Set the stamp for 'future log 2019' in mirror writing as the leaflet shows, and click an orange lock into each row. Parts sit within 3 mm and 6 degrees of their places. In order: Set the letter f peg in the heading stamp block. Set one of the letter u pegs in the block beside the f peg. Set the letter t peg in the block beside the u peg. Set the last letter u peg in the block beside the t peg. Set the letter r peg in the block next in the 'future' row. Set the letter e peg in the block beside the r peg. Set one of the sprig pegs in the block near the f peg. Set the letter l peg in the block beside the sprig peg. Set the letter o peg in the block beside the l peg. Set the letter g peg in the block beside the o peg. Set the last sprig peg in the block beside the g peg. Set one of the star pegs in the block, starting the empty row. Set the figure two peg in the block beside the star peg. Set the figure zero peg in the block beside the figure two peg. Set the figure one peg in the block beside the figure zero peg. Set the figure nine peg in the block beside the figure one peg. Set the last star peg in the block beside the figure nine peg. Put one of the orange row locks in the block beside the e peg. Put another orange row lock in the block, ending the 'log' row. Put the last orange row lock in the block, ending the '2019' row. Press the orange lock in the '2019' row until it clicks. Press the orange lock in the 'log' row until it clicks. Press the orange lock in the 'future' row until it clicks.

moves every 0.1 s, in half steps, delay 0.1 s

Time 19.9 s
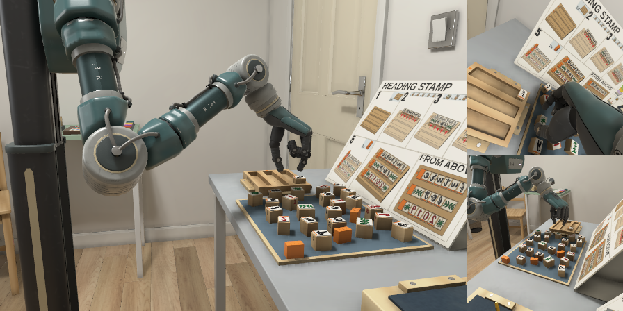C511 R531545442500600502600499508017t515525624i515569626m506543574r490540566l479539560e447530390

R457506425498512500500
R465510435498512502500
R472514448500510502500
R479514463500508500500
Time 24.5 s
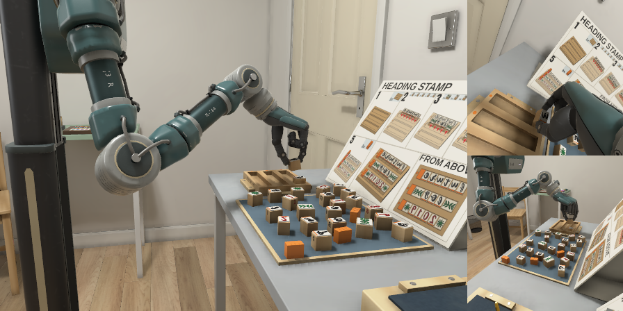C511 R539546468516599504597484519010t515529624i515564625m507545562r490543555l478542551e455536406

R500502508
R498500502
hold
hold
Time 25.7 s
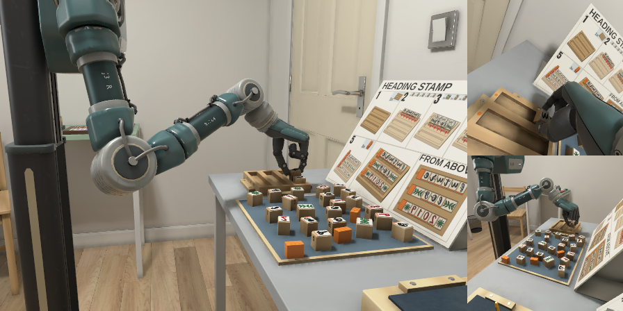C511 R539552469516599506597484517010t515529624i515564625m507545562r490543555l478542551e452537406

R500504500498500509500
R506506499496500519500
R508508498494500524500
R507508497496500519500
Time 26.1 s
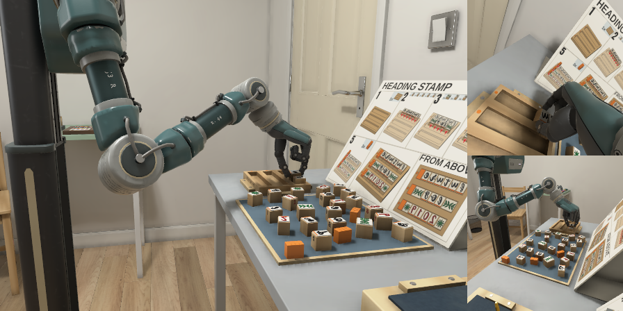C511 R540554468505600503598495517010t515529624i515564625m507545562r490543555l478542551e457536408

R504506497498500513500
R499504496
R500500498
hold
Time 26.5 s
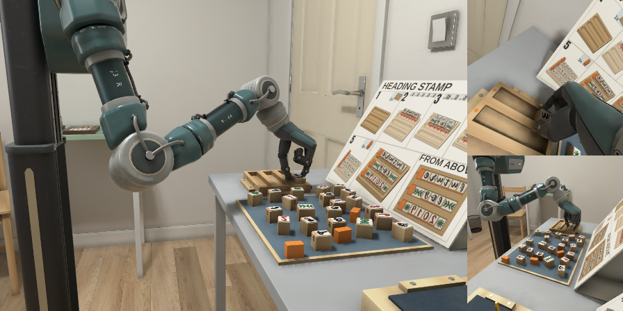C511 R541555467499600503598501517010t515529624i515564625m507545562r490543555l478542551e459535409

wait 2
Rt501511497i502489497
Rt499500500i500499500
Rt500499500i500501500
Rt500499500i500502500
Rt500499500i500502500
Rt500498500i500502500
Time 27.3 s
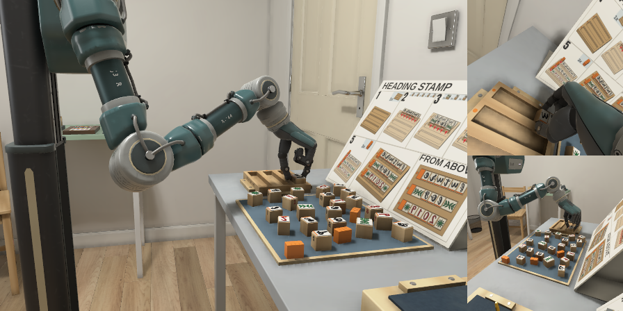C511 R541555467499600503598501517015t515527624i515567625m507545562r490543555l478542551e459535409

Ri500502500
Rt500498500i500501500m500500502r500499502l500499501
Rm500499506l500500503
Rm500499508r500500505l501498505
Ri500501500m500499507r500499504l501499503
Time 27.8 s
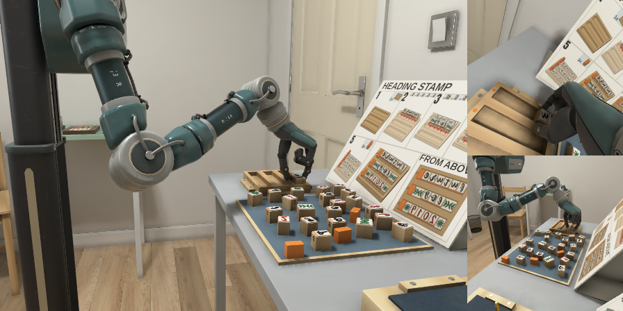C511 R541555467499600503598501517017t515525624i515569625m507544568r490542558l478541554e459535409

R496494503m499500505r500499507l501498505
R498490502m499499503
R498486502m500500502
R498480500m500500502r500500502l500500501
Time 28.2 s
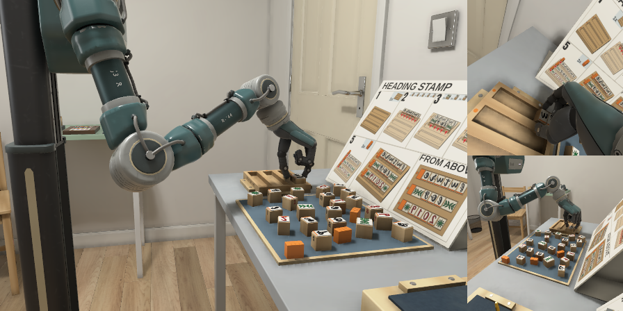C511 R541553467499600503598500517017t515525624i515570625m506543573r490541565l479539559e460535409

R498472500
R503470495498504500500
R514472489498510500500
R535478473500520500500
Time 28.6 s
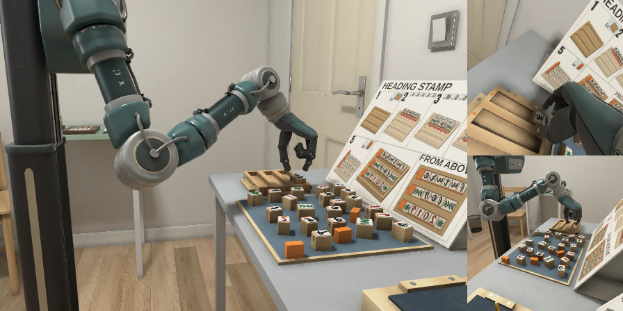C511 R541548466499600502599501515017t515524624i515570625m506543574r490540566l478539559e463534410

R560488450500534500500
R574498439498542498500
R572508441498540498500
R556510452498532498500
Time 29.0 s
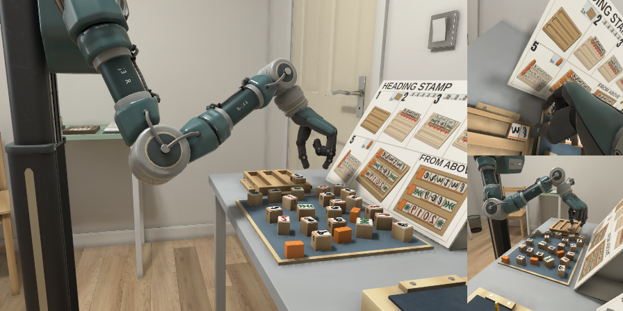C511 R555546456499600502600501490017t515524624i515570625m506543574r490540566l478539559e469532413

R536508466498524498500
R517506484500514498500
R505502495
hold
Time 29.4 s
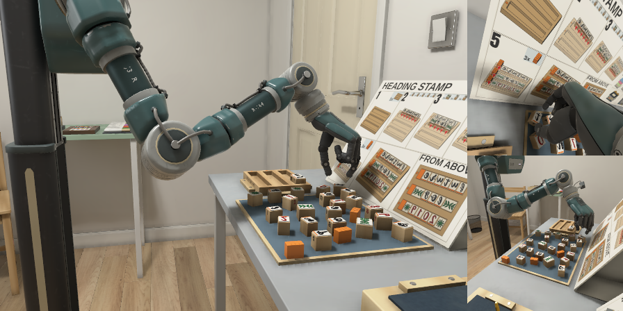C511 R562548449500600502597500476017t515524624i515570625m506543574r490540566l478539559e471531414

hold
hold
R499508504t500498500i500501500
R499518506
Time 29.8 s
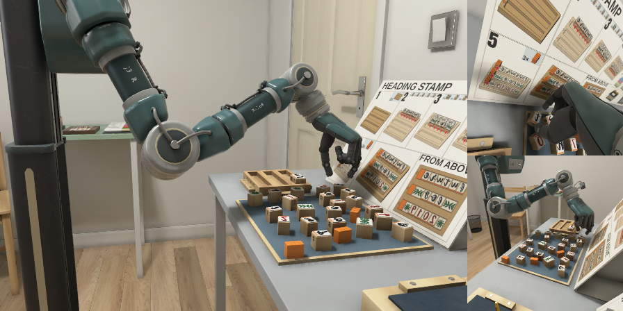C511 R562550449500600502597500476018t515524624i515570625m506543574r490540566l478539559e471531414

R497526505
R496526503
R498520500
R498514500
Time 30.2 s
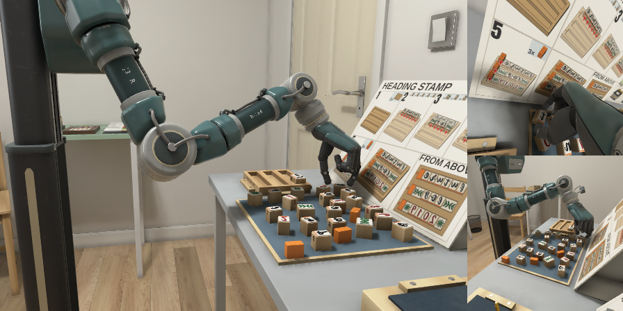C511 R562554450500600502597500476019t515523624i515571626m506543574r490540566l478539559e469532414

hold
R496502503
hold
hold
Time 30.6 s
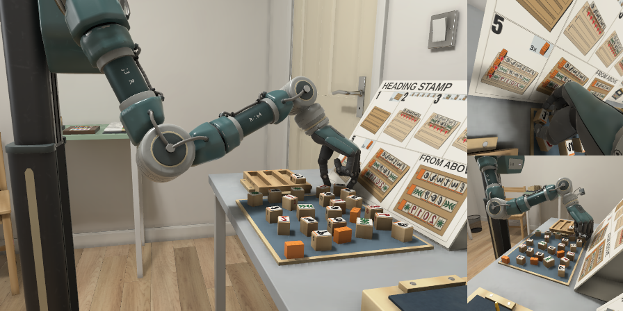C511 R562556450500600502597500476019t515523624i515571626m506543574r490540566l478539559e469532414

Rt501503500i500497500
Rt501505500i500495500
Rt500505500i500495500
Rt500504500i500494500
Rt500504500i500494500
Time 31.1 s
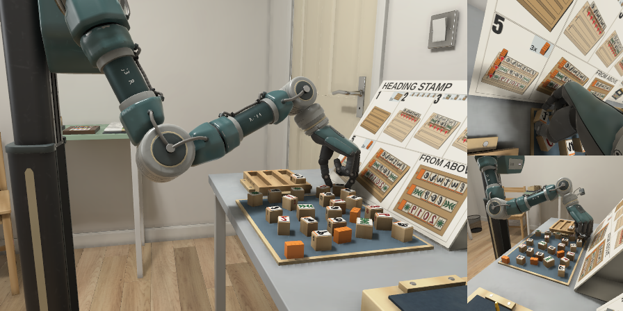C511 R562556450500600502597500476012t515527624i515566626m506543574r490540566l478539559e469532414

Rt500503499i500496499
Rt501511497i502489496m500500498r500500498l501500499
Rt502519494i503482493m500500497r500500497l501501497
R498498500t502521493i503480493m500500497
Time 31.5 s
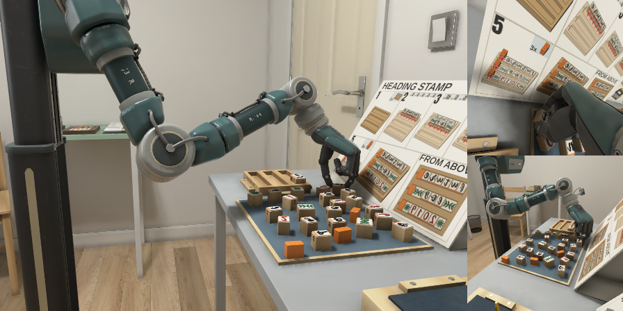C511 R562556450500600502597500476010t515528624i516564625m506543573r490540564l479539558e469532414

R498490500t502521493m500500497r500500497l501500497
R498482502m500500497r500500497l500500498
R498468502m500500497l500500498
R498458502m500500497r500500497l500500498e517490493
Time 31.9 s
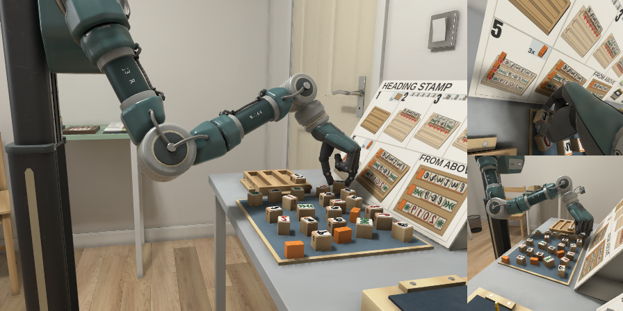C511 R562552450500600502597500476010t515529624i515564625m506543569r490540561l479540555e470532414

R493458505498496498500
R484466513500492498500m500500497r500501497l500501498
R473474528499486496500
R461478538498480492500m500500497r500501498l500501498
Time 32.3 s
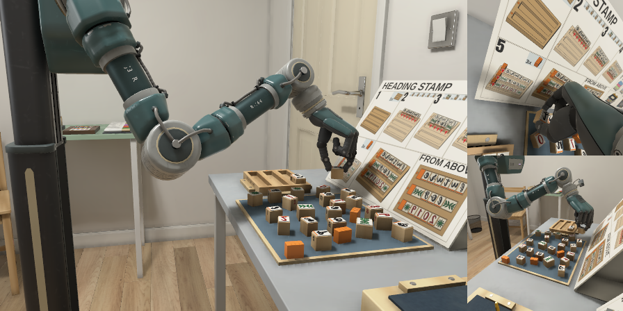C511 R558544454503600501599497483010t515529624i515564625m506543565r490541558l478541552e471531413

R445484553498474488500
R435490562500468488500
R435498564500466488500t501520494m500501499r500501499l500501499
R440506558500468488500
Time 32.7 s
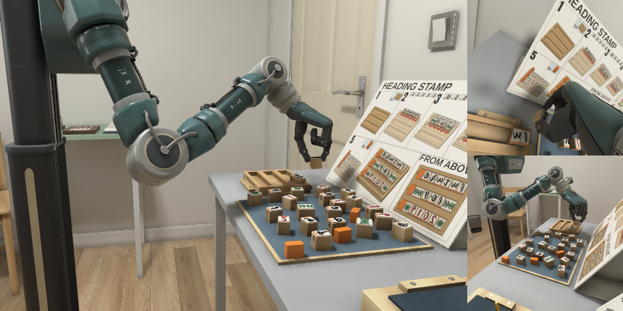C511 R547542465511599502599489504010t515529624i515564625m506544563r490542557l478541551e464534411

R450512548502474491500
R460514536503480493500
R474514525501488496500
R483510516502492498500
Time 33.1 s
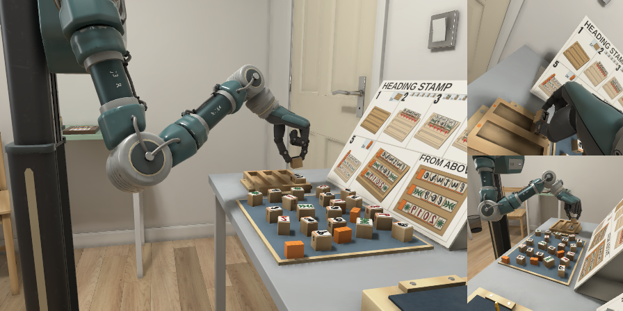C511 R539545473517599504597483519010t515529624i515564625m507544563r490542556l478542550e458536409

R491506508
hold
hold
hold
R498508502502502500500
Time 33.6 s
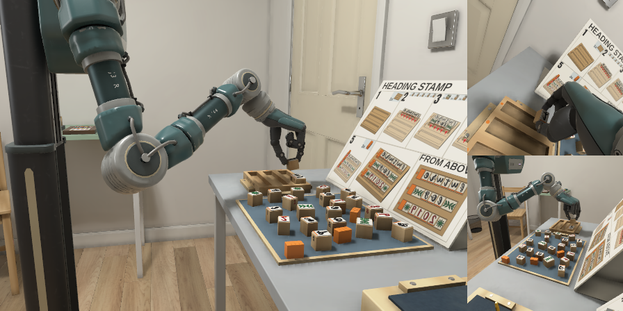C511 R538546474517598505596483520010t515529624i515564625m507544563r490542556l478542550e457536408

R499520504502504500500
R496522503
R496518503
R498514500
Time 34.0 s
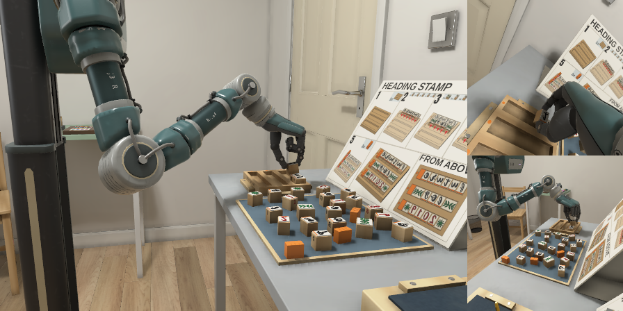C511 R538550474517598506597483518010t515529624i515564625m507544563r490542556l478542550e454537409

R498512502
R496506501502500498500
R494504499500500500500
R498504498498500511500
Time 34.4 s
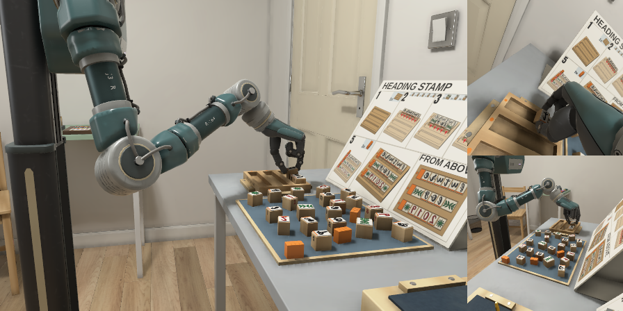C511 R538552474517598506597482518010t515529624i515564625m507544563r490542556l478542550e453537408

R506506499496500519500
R508508498494500522500
R507508497496500519500
R503506495498500513500
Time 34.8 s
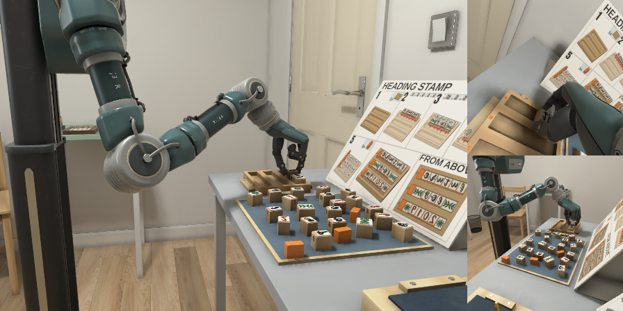C511 R539554473504600503598495518010t515529624i515564625m507544563r490542556l478542550e459536411

R501504496
Re507496493
hold
hold
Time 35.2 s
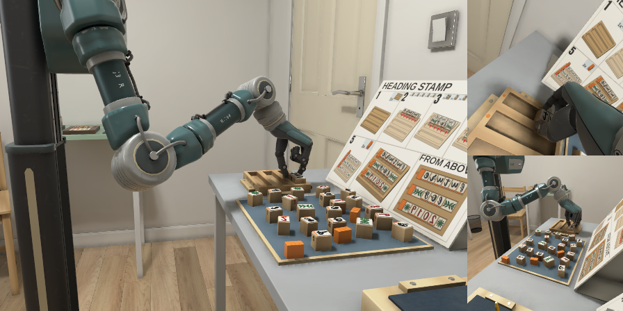C511 R540555472500600503598499518010t515529624i515564625m507544563r490542556l478542550e461535410

hold
Rt501510497i502489497
Rt501500500i500499500
Rt500499500i500501500
Rt500499500i500502500
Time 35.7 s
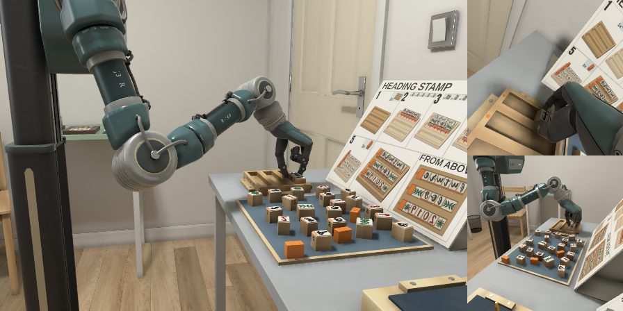C511 R540555472500600503598499518013t515527624i515566626m507544563r490542556l478542550e461535410

Rt500499500i500502500
Rt500498500i500502500
Rt500497500i500502500
Rt500498500m500500502r500499502l500499501
Rm500499506r500497503l501497503
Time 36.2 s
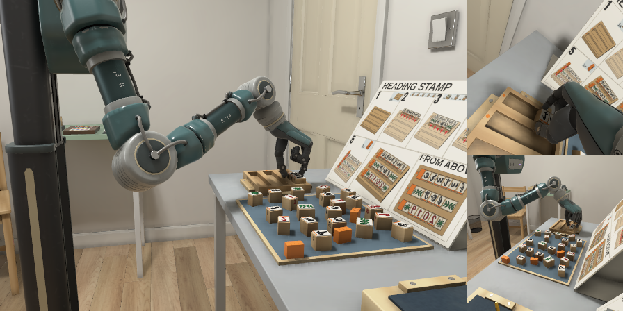C511 R540555472500600503598499518017t515525624i515569626m506544563r490542556l478542551e461535410

Rm500498507r500499506l500499504
R498498502m500499507r500499504l501499503
R498494502r500500503l501500505
R498490502m500501504r500500502
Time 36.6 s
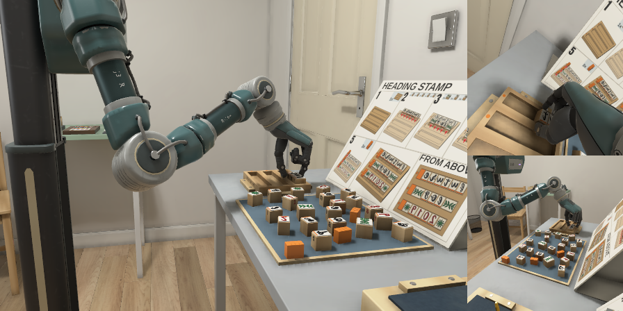C511 R540554473500600503598499518016t515525624i515569626m507543572r490540562l479539555e461535410

R498486500r500500502l500500504
R498480500r500500502
R498472500r500500502
R500470498498502500500r500500502
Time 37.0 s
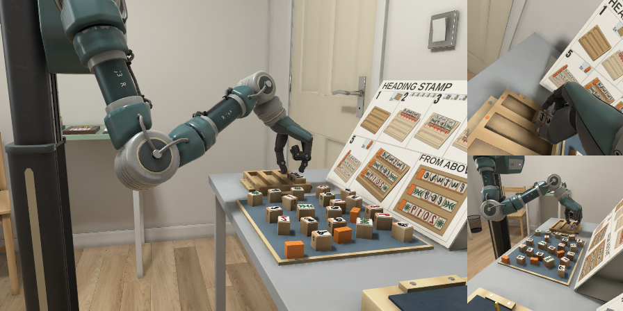C511 R540550472500600503598499518017t515525624i515569626m507543574r490540564l478539559e462535411

R504472491498508500500
R512478475500520500500
R522482457500532500500
R533488437498544500500
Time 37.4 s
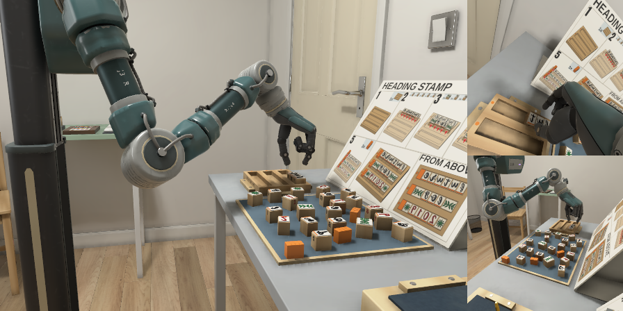C511 R542545467501600503600499504017t515525624i515569626m507543574r490540566l479539559e464534412

R541492419498558500500
R547496407498568500500
R549498405498570500500
R548502409498568500500
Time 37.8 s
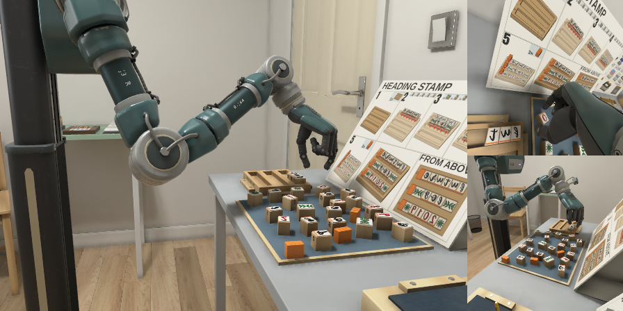C511 R553545448501600502591500459017t515525624i515569626m507543574r490540566l479540559e467533415

R544506414498564498500e531484510
R538510425498554498500
R529512439498544500500
R520512457498532500500
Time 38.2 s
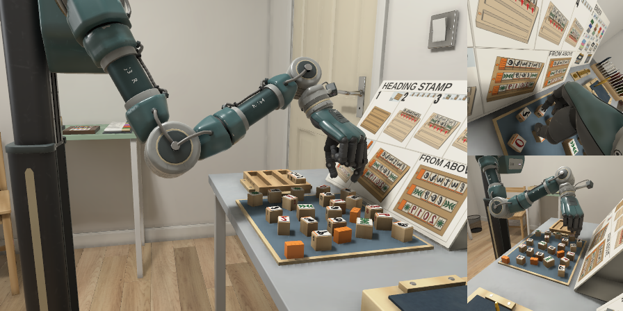C511 R562547430501600502565501424017t515525624i515569626m507543574r490540566l479540559e473531417

R513508475498520498500
R506506487498510498500
hold
hold
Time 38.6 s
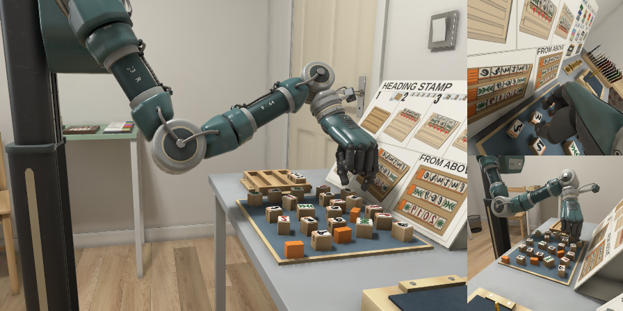C511 R563549427501600501560500420017t515525624i515569626m507543574r490540566l479540559e474530418

R498498500500500500500
hold
R498504500500502500500t500498500i500501500
R500514500500506500500
R500522502502506500500
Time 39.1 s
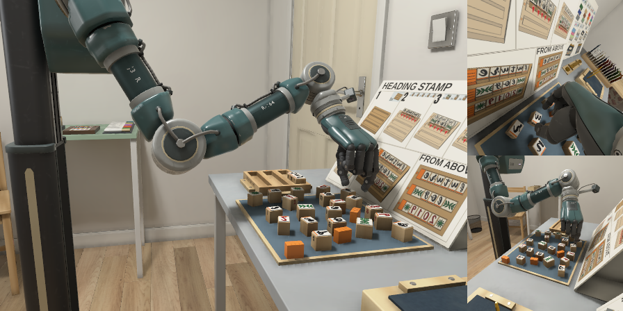C511 R563549427501600501559500419018t515524624i515570626m507543574r490540566l479540559e474530418

R500524502
R498524500
R496518501
R496510503
